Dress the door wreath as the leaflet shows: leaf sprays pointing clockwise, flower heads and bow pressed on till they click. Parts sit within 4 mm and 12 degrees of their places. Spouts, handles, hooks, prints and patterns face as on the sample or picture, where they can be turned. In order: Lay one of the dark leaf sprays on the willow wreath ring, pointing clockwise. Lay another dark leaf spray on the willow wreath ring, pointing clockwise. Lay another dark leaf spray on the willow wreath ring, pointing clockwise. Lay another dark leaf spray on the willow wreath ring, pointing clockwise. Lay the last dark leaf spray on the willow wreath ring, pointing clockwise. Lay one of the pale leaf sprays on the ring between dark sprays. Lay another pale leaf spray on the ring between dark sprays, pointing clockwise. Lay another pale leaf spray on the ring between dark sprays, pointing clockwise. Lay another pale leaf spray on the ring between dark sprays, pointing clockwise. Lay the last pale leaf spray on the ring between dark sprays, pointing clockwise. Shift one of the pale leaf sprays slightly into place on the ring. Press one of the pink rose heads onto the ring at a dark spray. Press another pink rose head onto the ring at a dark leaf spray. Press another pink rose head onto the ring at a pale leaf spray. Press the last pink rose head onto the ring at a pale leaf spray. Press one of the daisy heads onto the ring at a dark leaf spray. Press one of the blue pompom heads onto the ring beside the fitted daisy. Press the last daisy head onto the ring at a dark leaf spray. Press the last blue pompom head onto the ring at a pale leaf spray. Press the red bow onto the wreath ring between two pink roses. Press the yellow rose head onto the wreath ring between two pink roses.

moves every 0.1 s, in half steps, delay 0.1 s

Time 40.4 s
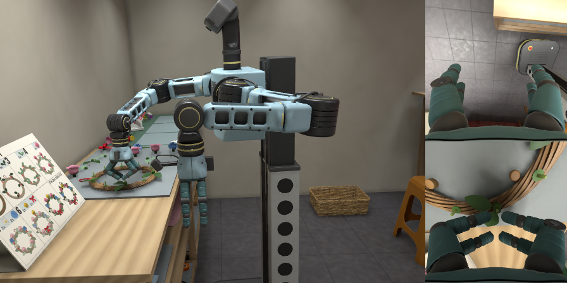C514 R411614567498599490599501489014t519485610i519515609m481512608r481488608e443540639 L486589441500600500495500600112t519566631i519434631m481434631r481566631e561540457

R493470636499518499500m500502501r500498501
R492484659499520499500
R493494670501522499500r500499500
R493498676501524499500e570492614
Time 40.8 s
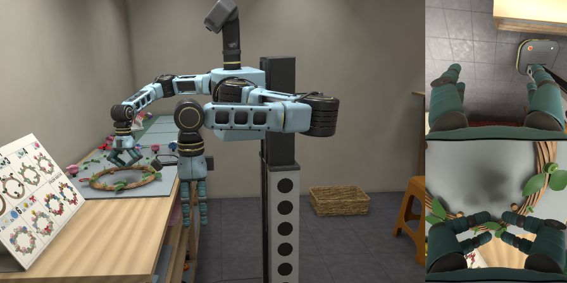C514 R410610589497599489598500480014t519485610i519515609m481515609r481485609e448537656 L486589441500600500495500600112t519566631i519434631m481434631r481566631e561540457

R492500678501524499500e574494604
R492502678501524499500e579496595
R492502678501524499500e580500582
R492502680501524499500e579502571
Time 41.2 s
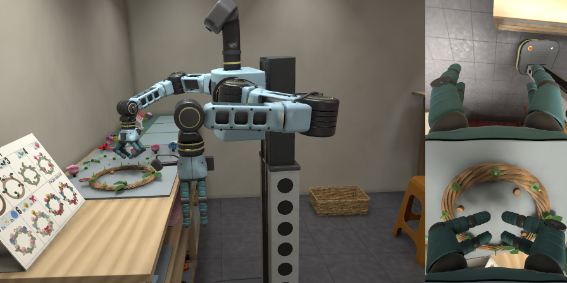C514 R408610617496599489594500467014t519485610i519515609m481515609r481485609e460536674 L486589441500600500495500600112t519566631i519434631m481434631r481566631e561540457

R492502680501524499500e576502559
R493500679501524499500e569502549
R492500678501524501500e562502539
R492500678501524501500
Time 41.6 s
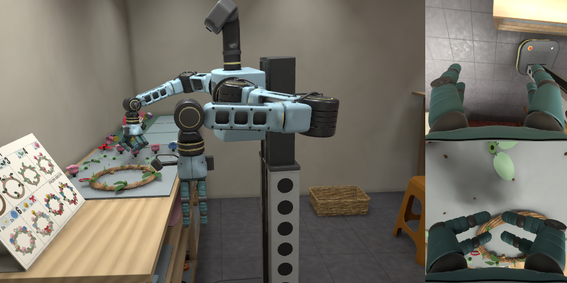C514 R406610646496599490589499454014t519485610i519515609m481515609r481485609e473536685 L486589441500600500495500600112t519566631i519434631m481434631r481566631e561541457

R492500678501522501500
R492500678503522500500
R492500678503522500500
R493500673503524500500
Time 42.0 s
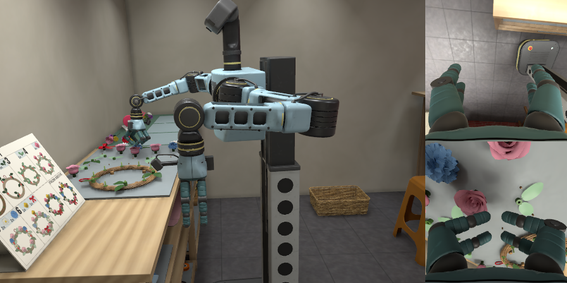C514 R404610675494599490582499443014t519485610i519515609m481515609r481485609e481537689 L486589441500600500495500600112t519566631i519434631m481434631r481566631e561541457

R493500655501522501500
R493500631501518501500
R495500592501512501500
R498500557503508500500
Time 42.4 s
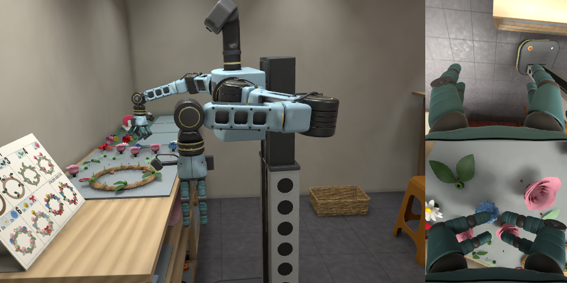C514 R402610701493599491575499434014t519485610i519515609m481515609r481485609e479539688 L486588442500600500495500600112t519566631i519434631m481434631r481566631e561541457

R500500527
hold
R500498503501500501500
hold
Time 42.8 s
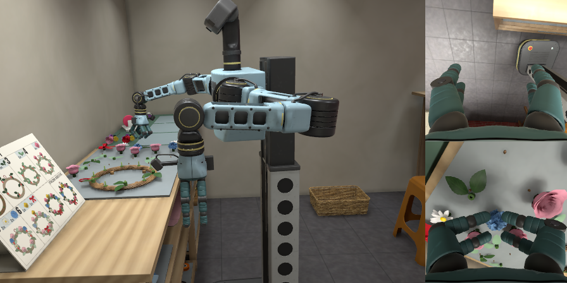C514 R402610705493599492574499432014t519485610i519515609m481515609r481485609e477539687 L486588441500600500495500600112t519566631i519434631m481434631r481566631e561541457

hold
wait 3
R503498497
R501498496
hold
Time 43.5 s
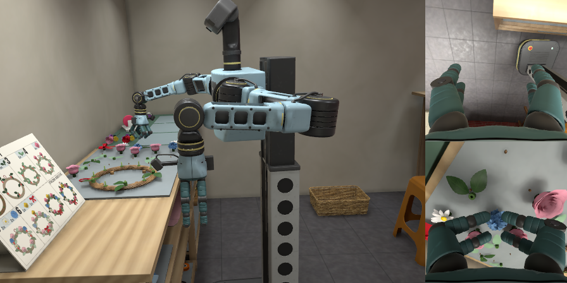C514 R402610705493599492574500432014t519485610i519515609m481515609r481485609e477539687 L486588441500600500495500600112t519566631i519434631m481434631r481566631e561541457

R501498499
hold
hold
B499497504
B497488516
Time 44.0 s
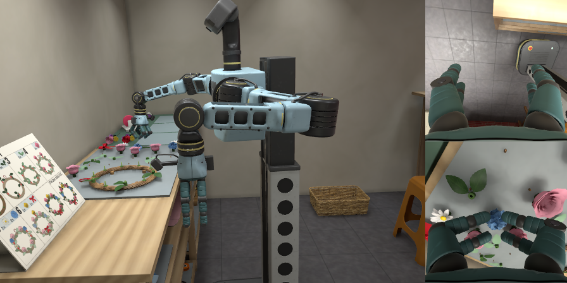C514 R402610704493599492574500433014t519485610i519515609m481515609r481485609e478539687 L486589441500600500495500600112t519566631i519434631m481434631r481566631e561541457

B494475534
B492463550
B491455560
B490450566
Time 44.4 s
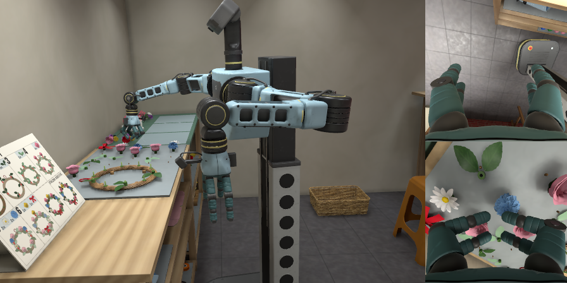C514 R390610701494599491581500441014t519485610i519515609m481515609r481485609e469539691 L502589449500600500484500599112t519566631i519434631m481434631r481566631e572541469

B490450566
B490455561
B492463550
B494474536
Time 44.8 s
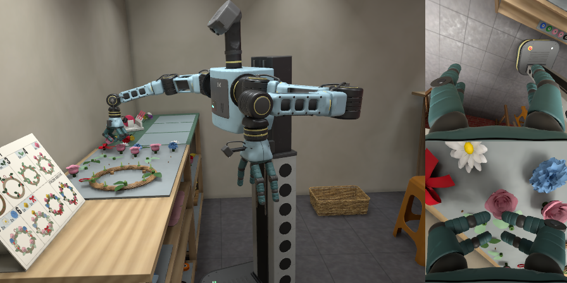C514 R370610694496599490590500457014t519485610i519515609m481515609r481485609e449539698 L528588467500600500466500594112t519566631i519434631m481434631r481566631e593541500

B497487519
B497493511
B492488519
B485477537
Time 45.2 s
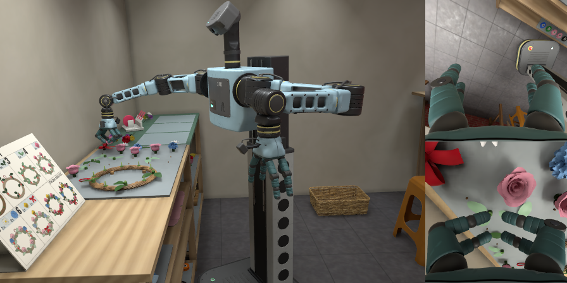C514 R364610689496599490593500463014t519485610i519515609m481515609r481485609e441539700 L535589472500600500460500592112t519566631i519434631m481434631r481566631e599541512

B478466553
B474459562
B473455567
B474456566
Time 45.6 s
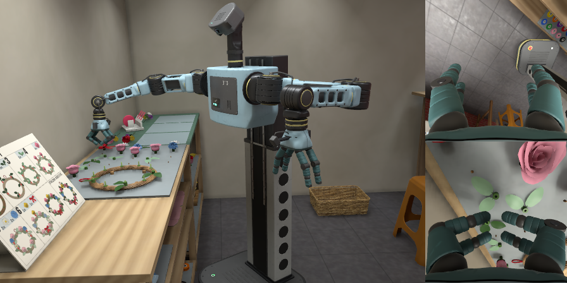C514 R356610679498599489598500478014t519485610i519515609m481515609r481485609e432539701 L559588493500600500446500584112t519566631i519434631m481434631r481566631e614541538

B476462559
B481470547
B488480531
B495492513
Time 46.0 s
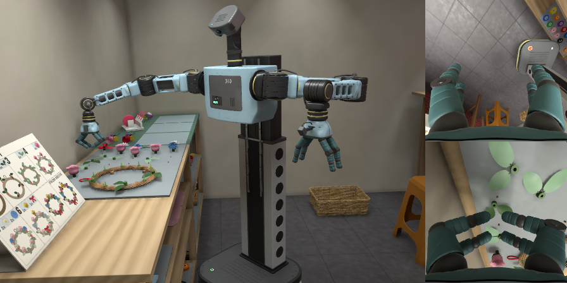C514 R348610668500599489600500494014t519485610i519515609m481515609r481485609e419539701 L579588516500600500433500575112t519566631i519434631m481434631r481566631e627541572

hold
hold
hold
hold
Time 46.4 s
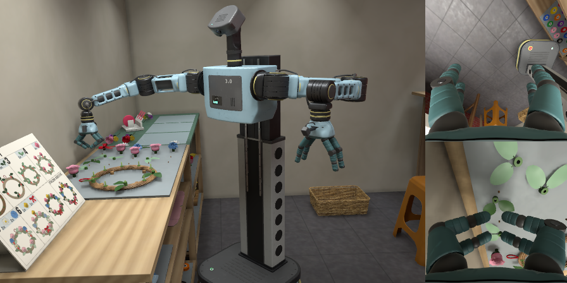C514 R348610666500599489600500495014t519485610i519515609m481515609r481485609e417539701 L580589516500600500433500574112t519566631i519434631m481434631r481566631e628541576

hold
hold
hold
hold
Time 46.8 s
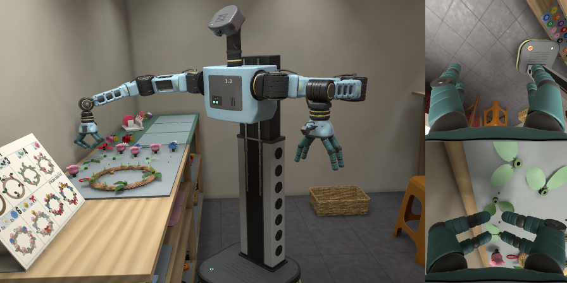C514 R348610666500599489600500495014t519485610i519515609m481515609r481485609e417539701 L580588517500600500433500574112t519566631i519434631m481434631r481566631e628541576

hold
hold
R501506501
R501514501
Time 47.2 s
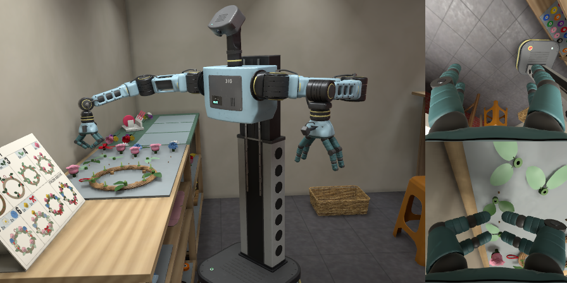C514 R348610666500599489600500495014t519485610i519515609m481515609r481485609e417539701 L580588517500600500433500574112t519566631i519434631m481434631r481566631e628541576

R501520501
R501520501
R501516501
hold
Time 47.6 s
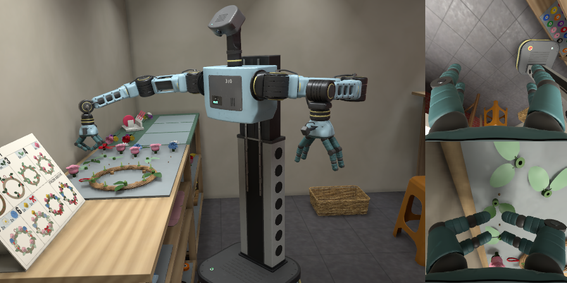C514 R348613666500599489600500495014t519485610i519515609m481515609r481485609e417540700 L580589517500600500433500574112t519566631i519434631m481434631r481566631e628541576

R501504501
hold
hold
hold
hold
